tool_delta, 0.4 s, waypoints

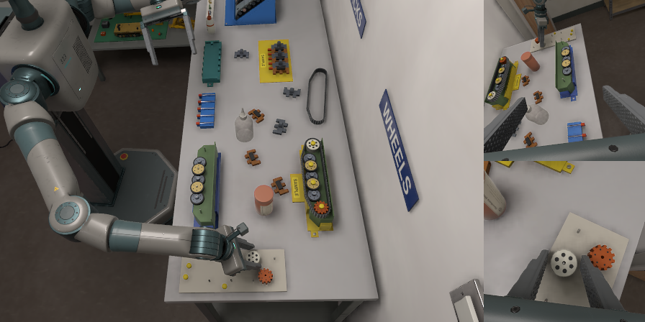R -31 1085 346, 44 89 14, 31 0 -95, 54. L -271 791 926, 19 66 -73, -97 22 -6, 128. Base. Camera 1122, -5 84 54, 100 6 0

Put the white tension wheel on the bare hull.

R499500500500500500461 L500500500500500500500
